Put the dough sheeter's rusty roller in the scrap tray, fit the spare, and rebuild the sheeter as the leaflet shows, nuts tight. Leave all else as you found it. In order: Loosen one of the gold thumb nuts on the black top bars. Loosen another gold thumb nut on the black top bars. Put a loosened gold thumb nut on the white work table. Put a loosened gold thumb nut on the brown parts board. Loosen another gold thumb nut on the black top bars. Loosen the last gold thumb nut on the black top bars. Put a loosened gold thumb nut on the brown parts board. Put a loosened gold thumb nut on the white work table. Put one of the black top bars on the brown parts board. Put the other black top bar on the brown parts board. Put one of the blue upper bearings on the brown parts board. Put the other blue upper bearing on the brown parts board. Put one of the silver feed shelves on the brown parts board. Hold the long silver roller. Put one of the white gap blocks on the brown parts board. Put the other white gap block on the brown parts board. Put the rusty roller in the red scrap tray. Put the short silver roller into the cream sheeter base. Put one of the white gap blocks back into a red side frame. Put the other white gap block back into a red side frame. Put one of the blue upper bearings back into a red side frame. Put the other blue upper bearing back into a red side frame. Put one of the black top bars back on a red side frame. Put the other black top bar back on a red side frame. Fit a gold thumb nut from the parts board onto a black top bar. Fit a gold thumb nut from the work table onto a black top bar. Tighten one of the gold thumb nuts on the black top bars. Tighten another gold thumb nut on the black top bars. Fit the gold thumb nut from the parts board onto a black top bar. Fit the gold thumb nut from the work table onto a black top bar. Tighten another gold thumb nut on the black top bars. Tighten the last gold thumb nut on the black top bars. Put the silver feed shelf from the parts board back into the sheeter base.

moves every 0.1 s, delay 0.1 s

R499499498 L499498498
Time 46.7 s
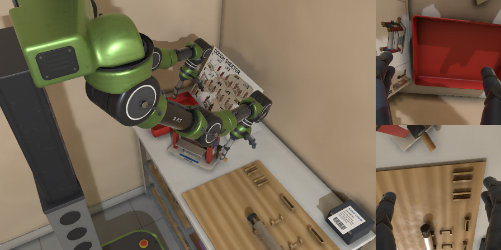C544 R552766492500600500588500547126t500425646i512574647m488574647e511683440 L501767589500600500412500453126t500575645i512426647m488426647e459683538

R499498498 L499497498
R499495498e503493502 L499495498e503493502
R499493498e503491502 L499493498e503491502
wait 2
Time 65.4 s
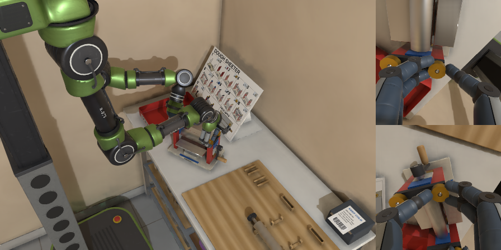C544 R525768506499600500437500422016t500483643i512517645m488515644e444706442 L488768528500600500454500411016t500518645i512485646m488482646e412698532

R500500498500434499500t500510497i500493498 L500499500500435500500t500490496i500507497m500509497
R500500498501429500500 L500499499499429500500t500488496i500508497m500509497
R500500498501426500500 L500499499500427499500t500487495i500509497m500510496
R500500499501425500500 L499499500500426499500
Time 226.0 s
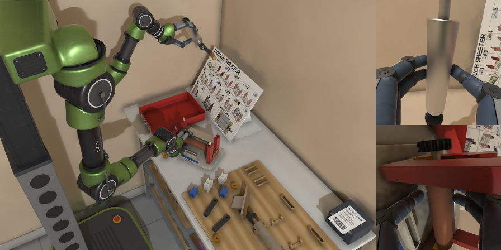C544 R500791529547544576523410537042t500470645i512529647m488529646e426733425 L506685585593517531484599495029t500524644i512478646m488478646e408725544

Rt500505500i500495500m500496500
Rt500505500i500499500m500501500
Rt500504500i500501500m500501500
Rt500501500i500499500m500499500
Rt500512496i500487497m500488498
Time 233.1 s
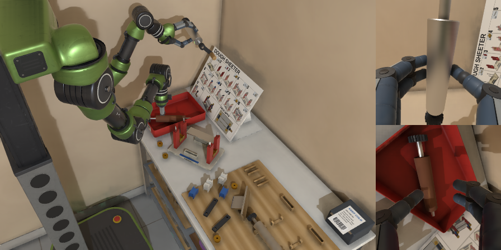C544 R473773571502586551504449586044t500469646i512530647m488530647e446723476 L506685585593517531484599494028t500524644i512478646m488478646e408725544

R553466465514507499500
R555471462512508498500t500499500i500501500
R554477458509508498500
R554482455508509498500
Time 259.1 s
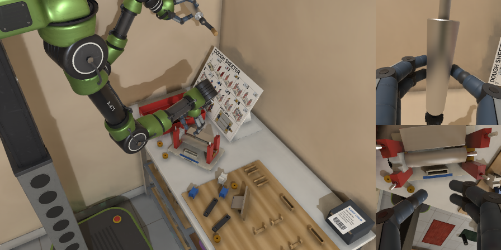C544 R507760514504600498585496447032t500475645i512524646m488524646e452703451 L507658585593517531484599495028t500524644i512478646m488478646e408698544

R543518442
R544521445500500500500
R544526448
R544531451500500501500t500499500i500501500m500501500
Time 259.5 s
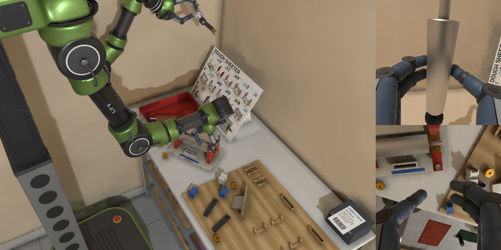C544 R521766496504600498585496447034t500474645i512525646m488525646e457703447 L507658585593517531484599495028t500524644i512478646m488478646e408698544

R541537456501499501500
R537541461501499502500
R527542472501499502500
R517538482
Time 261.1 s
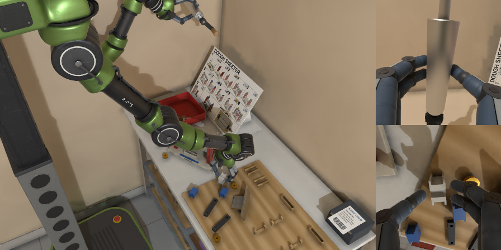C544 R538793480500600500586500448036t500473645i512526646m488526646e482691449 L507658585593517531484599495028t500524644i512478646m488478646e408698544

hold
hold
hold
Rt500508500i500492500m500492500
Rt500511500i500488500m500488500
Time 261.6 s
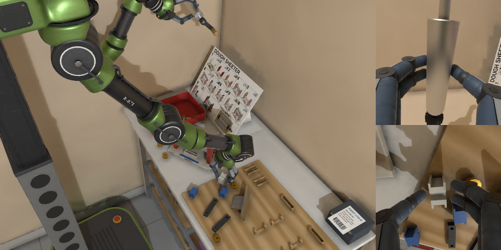C544 R538794480500600500586500448035t500473645i512526646m488526646e484690449 L507658585593517531484599495028t500524644i512478646m488478646e408698544

Rt500503500i500499500m500499500
Rt500504499i500496499m500496499
Rt500509496i500493497m500493497
Rt500515494i500487496m500487496
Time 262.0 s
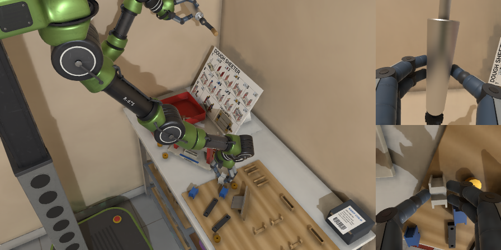C544 R538794480500600500586500448022t500481645i512519646m488519646e484690449 L507658585593517531484599495028t500524644i512478646m488478646e408698544

hold
hold
R498496500
R499490500
R498478503500500499500
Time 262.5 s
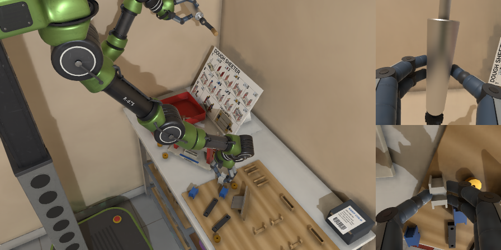C544 R538794480500600500586500448018t500482644i512517646m488517646e484690449 L507658585593517531484599495028t500524644i512478646m488478646e408698544

R497462509499500497500
R493449519498500496500
R491441530498500496500
R489440540498501497500
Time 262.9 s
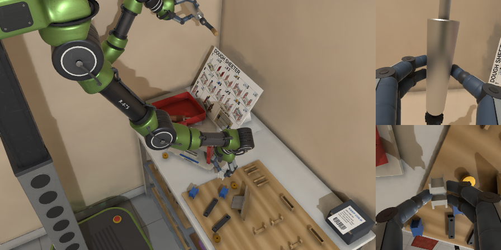C544 R538785482502600499586498448018t500482644i512517646m488517646e475696448 L507658585593517531484599495028t500524644i512478646m488478646e408698544

R488441547
R487445551
R486448553500501501500
R486460550501501502500
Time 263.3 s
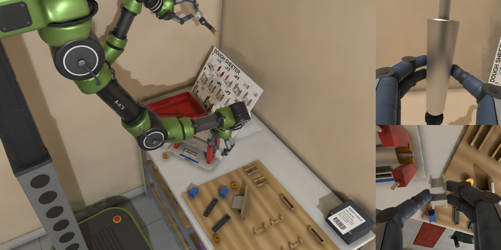C544 R534766496505600497585494448018t500482644i512517646m488517646e469698451 L507658585593517531484599495028t500524644i512478646m488478646e408698544

R485478545502501502500
R487500533502501502500
R491519518502500502500
R495525507
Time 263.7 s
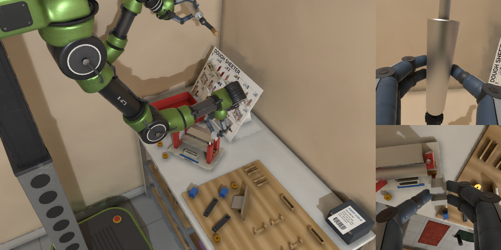C544 R530757511503600498585496447018t500482644i512517646m488517646e470696457 L507658585593517531484599495028t500524644i512478646m488478646e408698544

hold
R499508499
hold
R499500499
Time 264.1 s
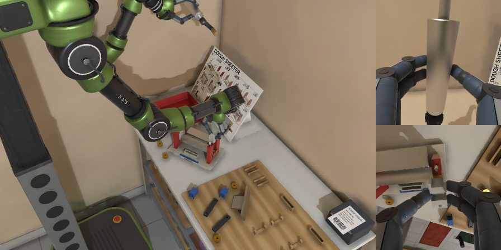C544 R529764513502600499585498447018t500482644i512517646m488517646e470696458 L507658585593517531484599495028t500524644i512478646m488478646e408698544

hold
hold
R499502499500500499500
R499504499499500499500
R499508499
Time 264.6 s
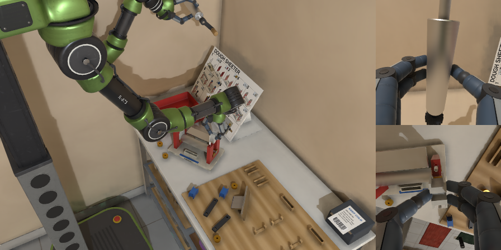C544 R529764513502600499585498447018t500482644i512517646m488517646e470696458 L507658585593517531484599495028t500524644i512478646m488478646e408698544

R499509500
R499507500500500499500
hold
hold
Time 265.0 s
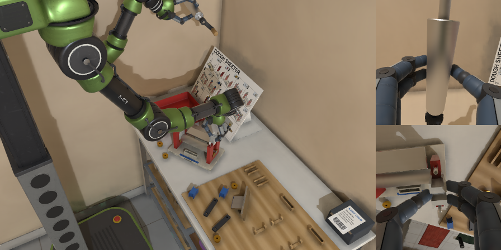C544 R529767513503600498585497447018t500482644i512517646m488517646e471695458 L507658585593517531484599495028t500524644i512478646m488478646e408698544

hold
hold
R499509499
R499519499
R499529499t500512496
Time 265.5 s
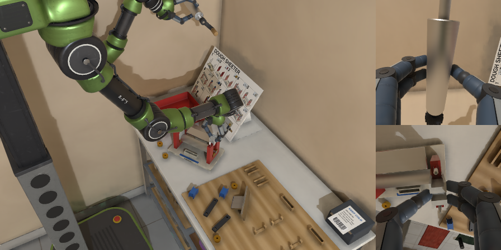C544 R529768513503600498585496447018t500482644i512517646m488517646e471695458 L507658585593517531484599495028t500524644i512478646m488478646e408698544

R498532499 L499499498
R498530499 L499505493499497502500
R498525499t500509497i500492497m500492497 L500514486498495505500
R499516499500499500500t500503499i500497499m500497499 L501528474497492508500
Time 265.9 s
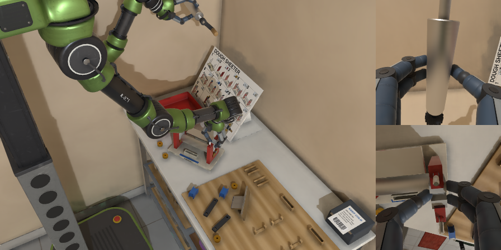C544 R529778513503600498585497447018t500482644i512517646m488517646e473694460 L507658585593518532483598494028t500524644i512478646m488478646e408698544

Rt500499500i500501500m500501500 L502541464496490510500
Rt500498500i500502500m500502500 L502550457496489510500
R499497499500499500500t500497500i500503500m500503500 L502555454496488510500
R499485499 L502556454495488510500
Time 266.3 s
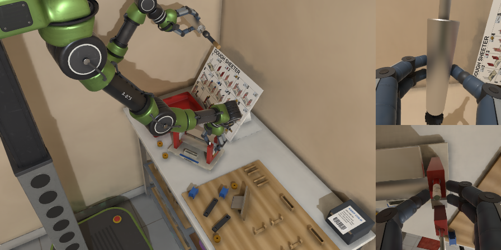C544 R529782513503600498585497448021t500480644i512519646m488519646e475692461 L508670575587528540475596488028t500524644i512478646m488478646e406700537

R499470500 L502556454494488511500
R499455500t500499500i500502500m500502500 L502556454493488511500
R498448498t500498501i500503501m500503501 L502557454493487511500
R494453491500499500500t500497501 L502557454492486511500
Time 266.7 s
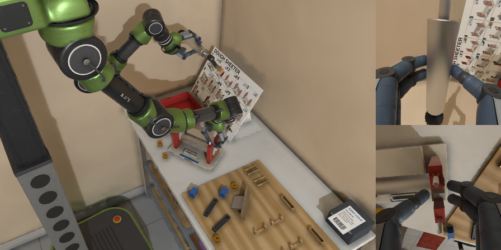C544 R529775513503600498585497448026t500478644i512521646m488521646e473694460 L509689561577540549466592478028t500524644i512478646m488478646e402702530

R490466481t500497501 L502557454492486511500
R484486468500499501500i500501500m500501500 L503556455491486511500
R479504456t500498500i500501500m500501500 L503556455490487511500
R475517448m500501500 L503556455490487510500
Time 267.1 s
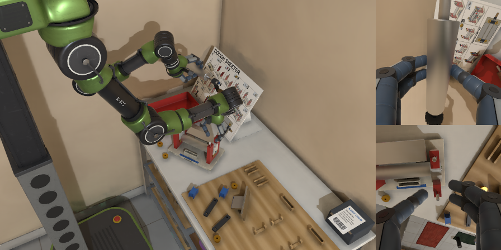C544 R527763508503600499586497449031t500475645i512523647m488523647e467698455 L510709547563553556460584464028t500524644i512478646m488478646e404701525

R473524445i500501500m500501500 L502556455489487510500
R472526444500501500500 L502557456489488509500
R472527444i500501500m500501500 L502557459489488508500
R473527444500502500500 L501557467489489508500
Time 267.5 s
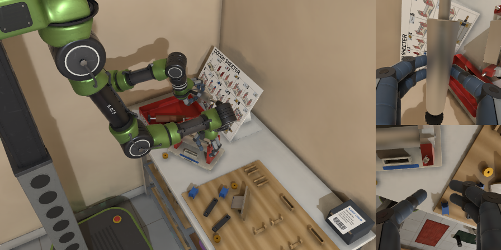C544 R520769491502600499586497449033t500474645i512524647m488524647e456703445 L511728532548566558458575449028t500524644i512478646m488478646e409699521

R473527445t500499500i500501500m500501500 L500556476490489507500
R474528446500501501500 L500551486490493506500
R476528450 L499547494491496506500
R481529462500500502500 L499543499491499505500
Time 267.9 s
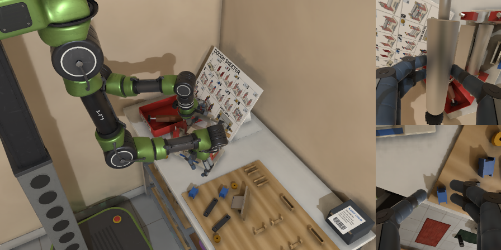C544 R512779473502600500585498448035t500473645i512525647m488525647e444706438 L512747523535576555459565436028t500524644i512478646m488478646e414696519

R487528476 L498542501491500505500
R493521488 L498541501491500505500
L499539501491500505500
R499504498500500500500 L499534500493500504500
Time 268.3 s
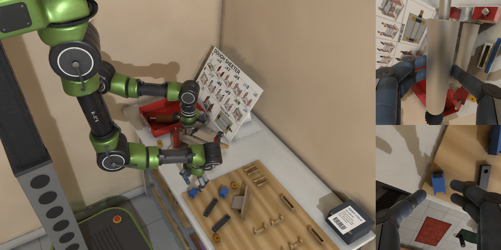C544 R507788463500600500585500448035t500473645i512525647m488525647e441706436 L512761523529583548456556430028t500524644i512478646m488478646e418695520

L498527500494500503500
L498516500
hold
L498501500
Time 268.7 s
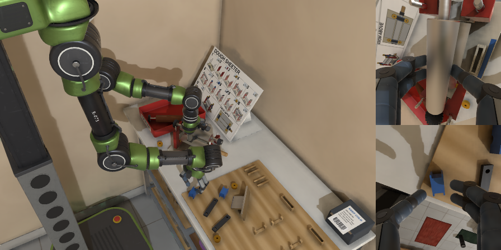C544 R507789463500600500585500448035t500473645i512525647m488525647e441706436 L512772523526587542454549426028t500524644i512478646m488478646e422692521

L498499500
hold
hold
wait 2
R498499501
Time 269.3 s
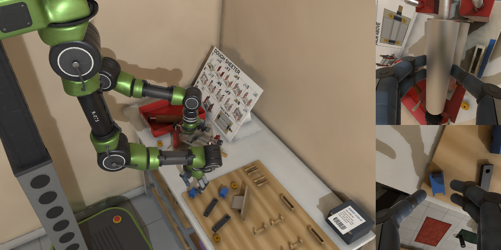C544 R507789463500600500585500448035t500473645i512525647m488525647e441706436 L512773523526587541454549426028t500524644i512478646m488478646e422692521

hold
hold
R499499501
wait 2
L499504501497500504500
L500510502495500507500
